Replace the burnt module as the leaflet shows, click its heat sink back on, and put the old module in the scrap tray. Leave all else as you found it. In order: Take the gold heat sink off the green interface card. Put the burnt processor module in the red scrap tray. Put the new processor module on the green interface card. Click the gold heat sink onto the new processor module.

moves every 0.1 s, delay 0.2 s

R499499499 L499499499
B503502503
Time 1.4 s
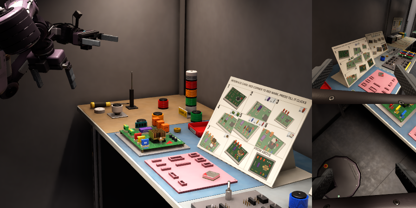C516 R420593626517590540595496469110e417536526 L455567705587507452452502413110e343614728

B511508511
B521515521
B530522530
B538528538
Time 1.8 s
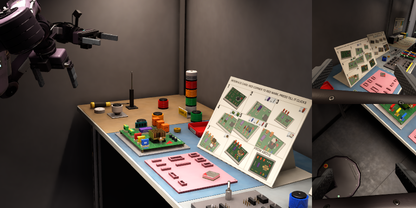C516 R422592629516590541596496471110e421536529 L455566709588507454454502411110e344614729

R501501504 B543533544
B546535547
B546536547
B545534546
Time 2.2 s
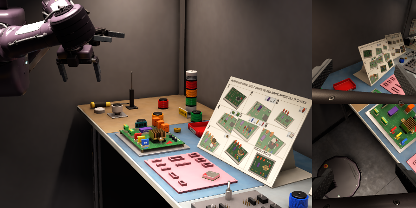C516 R441593659509590542599497485110e454536559 L463567743594507467467502406110e349614747

B540531542
B534526535
B527520527
B518512518
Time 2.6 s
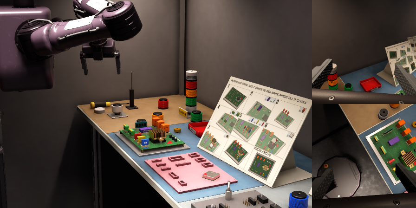C516 R452593685504590543600497497110e475536584 L464567771597507478478502402110e350614759

B507505507
hold
hold
hold
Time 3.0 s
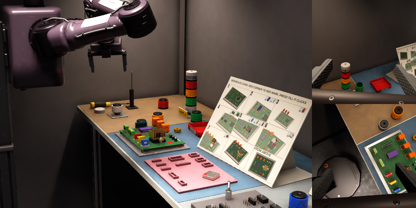C516 R455593694503590543600496501110e485536597 L463567780598507482482502402110e350614765

hold
hold
hold
hold
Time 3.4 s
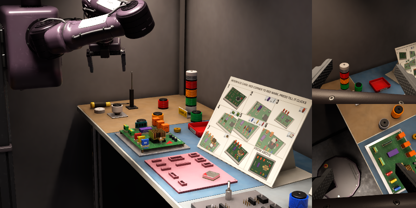C516 R455593694503590543600496501110e485536598 L463567780598507482482502402110e350614765

hold
hold
R504503496501499500500e496500490 L502504493501502501500
R511508493501498500492e493502480 L506510486502504503495
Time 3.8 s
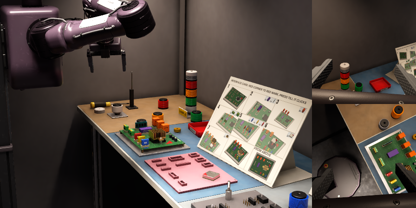C516 R455593694503590543600496501110e485536598 L463566780598507482482502402110e350614766

R520514488502496501500e490514470 L511517475504506505500
R528520484503495502485e487524462 L514524465505509506491
R532524480504494502500 L517528459506510507500
R534525479504493501493 L517530458506511508497
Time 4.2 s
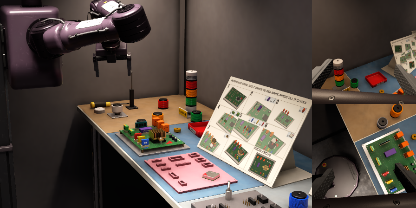C516 R463599690499589546600498507095e480541585 L467574770595515473472505404101e350613767

R535526479504493501500 L517531459506512508500
R535526480504493501494 L516531460506511508496
R535526480504493501500 L516531460506511508500e523493518
R535526480504493501493 L516531459506512508496e530494516
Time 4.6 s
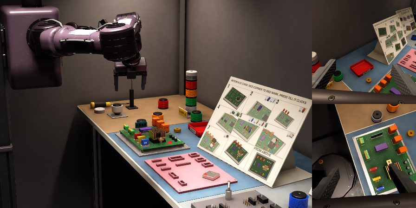C516 R477609681493586550599499516082e473549574 L475587754588527461457509410094e353611772

R535526480504493501500 L516531459506512509500e535496514
R535526480504494501493 L516531460507511509496e539498509
R534526479504494501500 L516531460507511508500e543502503
R534524480504493501494 L516530460506511508496e546504497
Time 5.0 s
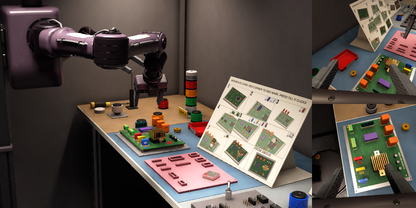C516 R493621672485583554596500526069e469554569 L482601735575543450441511420086e364608779

R532523482503493501500 L516530460506511508500
R529521484503494501500 L516530460506512508496
R521516488503496500500 L515530460506512508500e547496491
R512510492501498500500 L515530461506511508497e547491491
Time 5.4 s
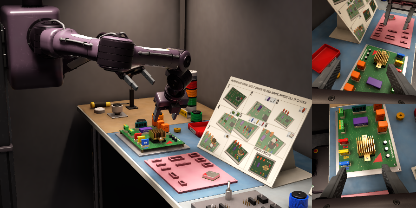C516 R510634663476578557593501537062e473557573 L491617715557558442425509435078e389610777

R504503496 L514529462506511508500e547492484
R499499500500500499497 L514529463506511508496e547491480
R498499501500500499497 L513528464506511508500e545487480
L512525468505510507500e541482483
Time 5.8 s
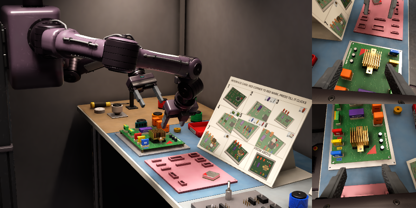C516 R514636661475578558592500539062e474558575 L499631697538570440414505450071e409606770

R499499501500500500497 L509518477504507505500e531484486
L505511487503504503500
L501504494
hold
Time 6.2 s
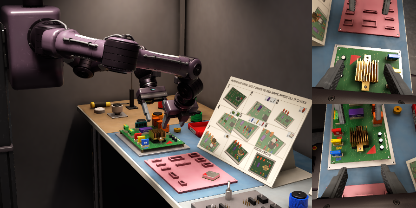C516 R514637660475578558592500539059e474558575 L503640687526576441408500460071e421601765

hold
hold
hold
hold
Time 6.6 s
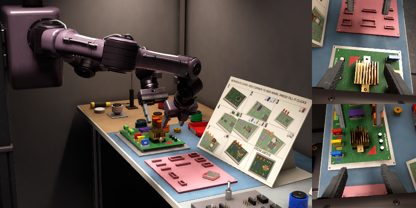C516 R514637661476578558592500539059e474558575 L503640686525577441408500461071e423600763

R498499500
R497498501 L497499501
hold
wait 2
L498503499500501500497
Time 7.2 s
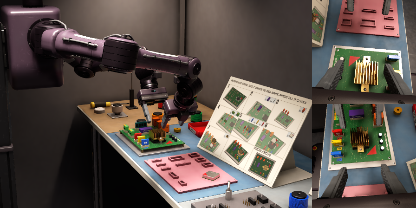C516 R514636661476578558592500539059e474558575 L503640686525577441408500461071e423600763

L496508497
L495514495
L495519495500501499500
L496519497500501499496
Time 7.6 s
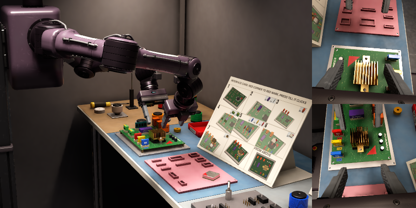C516 R514636661476578558592500539059e474558575 L503642685524577441408500461071e422601763

L497518499
L498514501
L499510501
L499506501
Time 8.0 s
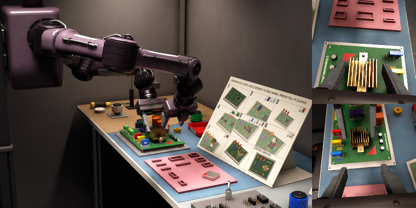C516 R514636661476578558592500539059e474558575 L501652683524577441407500462064e420604762

hold
L498499500
L498499500500500500471
hold
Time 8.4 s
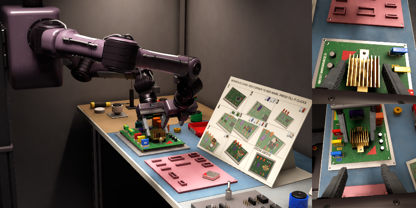C516 R514636661476578558592500539059e474558575 L502654684524577441407500462064e420604762

hold
hold
hold
hold
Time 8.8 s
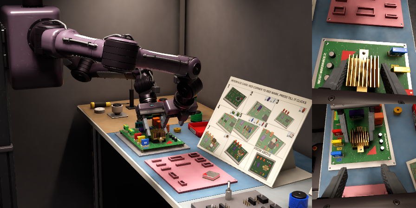C516 R514636661476578558592500539059e474558575 L502654684524577441407500462052e420604762

hold
R498499500
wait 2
L498494500
R498500501 L498488500
R495501505 L498478501
R492502510 L496475505
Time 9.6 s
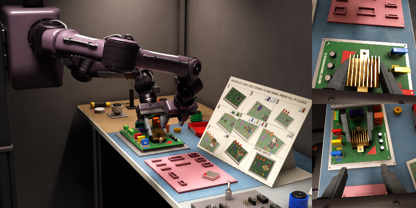C516 R514637661475578558592500539059e474558574 L502654684524577441407500462050e420604762

R489506518 L491476519500499500500
R486510525500501500500 L486480534500498500500
R482513531 L481488544499497500500e477492531
R481513534 L478495547499497500500e472491532
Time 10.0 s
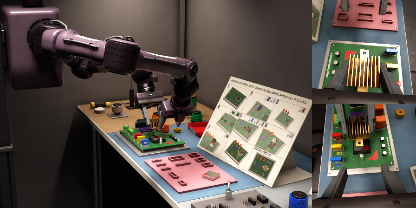C516 R510640668476578558592500539059e475560577 L498642691526577442408501461050e417601769

R481512531 L479497546500498500500
R484511526500501500500 L481498541500498500500
R489508518 L485498530500498500500
R492504511 L490498519
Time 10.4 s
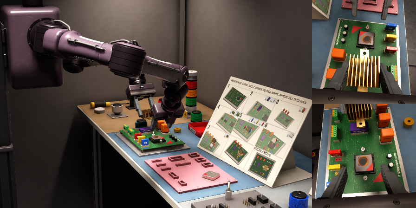C516 R502646682476578558593500538059e479564582 L490641712528577442410500457050e404598782

R496501505 L495499509
hold
hold
hold
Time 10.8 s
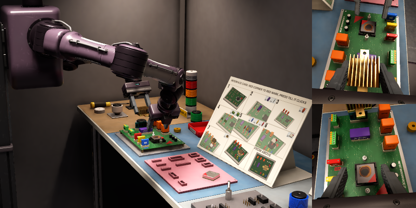C516 R501647685476578558593500538059e480565584 L487641717529577442410500456050e400597785

R498504502
R498510504500500500495
R498516505
R498519505
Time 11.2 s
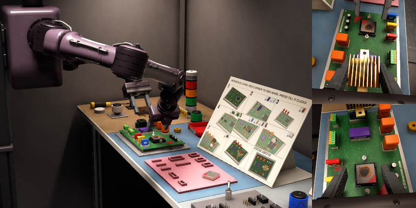C516 R500649686476578558593500538059e480566585 L487641717528577443410500456050e400597785

R498517503e505504510
R499512501500499499500e504502508 L499499500
R499505500
R498501500500500500500
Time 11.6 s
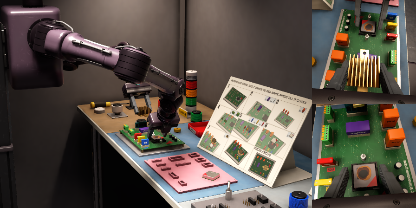C516 R500656687476578558592500538054e481568588 L488641717528577443410500456050e400597785

hold
R499499500500500500471
hold
hold
hold
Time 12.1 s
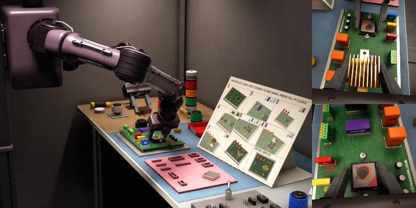C516 R500657687476578558592500538054e482569589 L488641717528577443410500456050e400597785

hold
hold
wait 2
R499492500
R500484500500501500500
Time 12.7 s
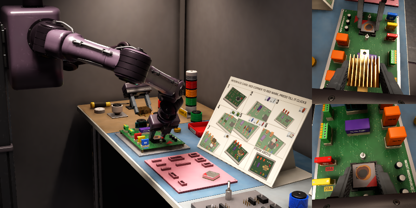C516 R500657688476578558592500539040e482569589 L488641717528577443410500456050e400597785

R503475503500506500500
R507469507500511500500
R513471512500514500500
R518477517500516500500
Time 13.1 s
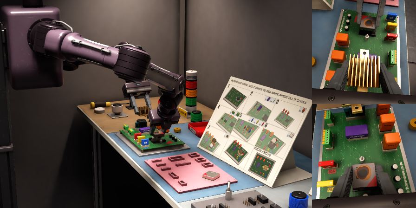C516 R502649688479578559595500532040e480565585 L488641717528577443410500456050e400597785

R524486523500517500500
R527493526500518499500
R528498527500518499500
R529499528500517499500
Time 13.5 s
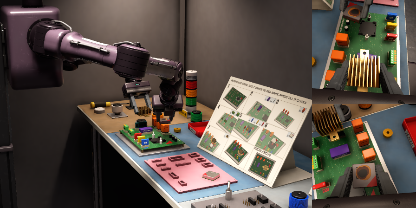C516 R511641697494578563600501508040e483566590 L487641717528577443410500456050e400597785

R529499528500517500500
R530498527501518500500
R530499527500518499500
R530500526500517499500
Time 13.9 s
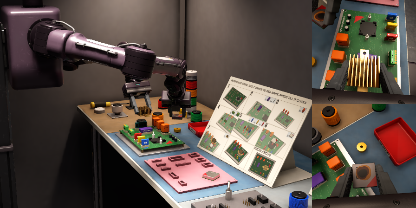C516 R525641710511578562598501481040e487569601 L488641717528577443410500456050e400597785

R529500526500517499500
R528501525500517499500
R525507523500518500500
R522514519500518500500
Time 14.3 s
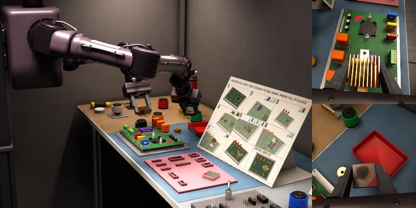C516 R539641722528578557590500456040e489571617 L488641717528577443410500456050e400597785

R517521514500516499500
R513524510500514499500
R508520505500511500500
R505512502500507499500
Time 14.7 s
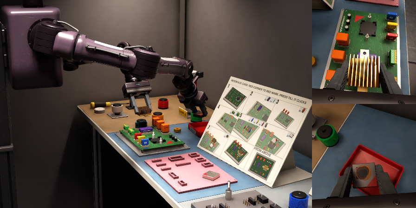C516 R548648730541578548575501434040e488576631 L487641717528577443410500456050e400597785

R502506500
R499501499500501500500
hold
hold
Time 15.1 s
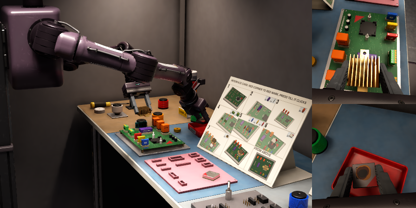C516 R551654731546577544569500428040e487578635 L487641717528577442410500456050e400597785

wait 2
R499499498
R500499498
hold
R499498499
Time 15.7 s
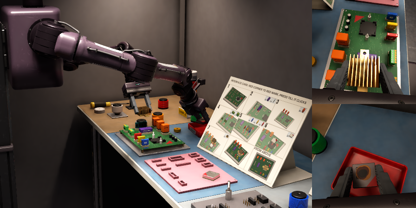C516 R551654731545578544569500427040e487578635 L487641717528577442410500456050e400597785

hold
hold
R499504499
R499510499
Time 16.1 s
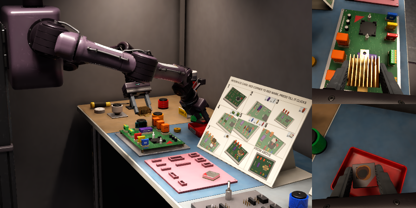C516 R551653731545578544569500427040e487578635 L487641717528577442410500456050e400597785

R499515499
R499517500
R499514499
R499509499
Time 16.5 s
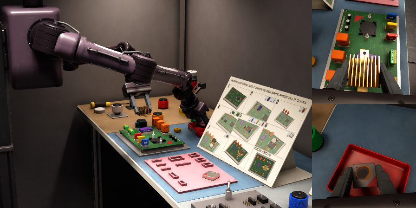C516 R551660731545578544569501427040e485581637 L487641717528577443410500456050e400597785

R498504499
hold
hold
hold
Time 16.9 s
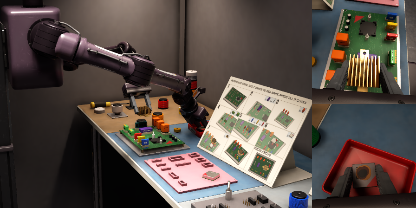C516 R551663731545578544569500427040e484582638 L487641717528577442410500456050e400597785

hold
hold
R499500498
hold
hold
R499500498500500500514
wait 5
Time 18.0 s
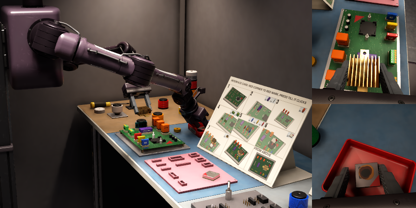C516 R551663731545578543569500427054e484582638 L487641717528577442410500456050e400597785

R499494499
R499487499
R498477497500502500503
R496466493500506500500
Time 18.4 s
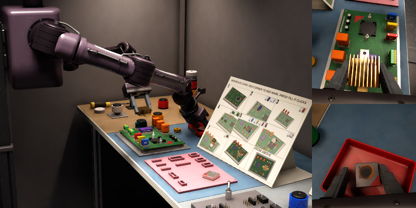C516 R551662731545578544569500427054e485582638 L487641717528577442410500456050e400597785

R492461484500510500506
R487463474500514500500e507486477
R483471464499517500500e504492474
R478484458499517500500e501499472
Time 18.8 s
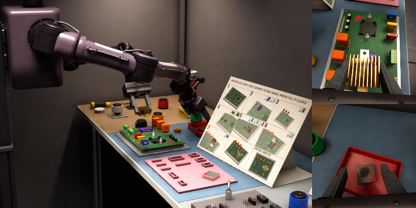C516 R549647726550578538560500420060e488575627 L487641717528577442410500456050e400597785

R477495453500516500500e498504469
R479499450500516501500
R483500448499516501500
R486501448499516500500
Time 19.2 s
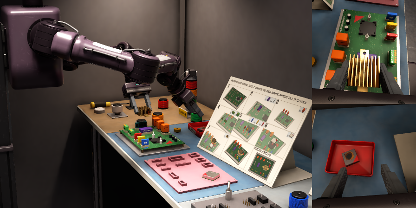C516 R539641708558578524538500408060e487576613 L487641717528577442410500456050e400597785

R489501447500517500500
R492501446500517501500
R496501445499516501500
R500501445499516501500
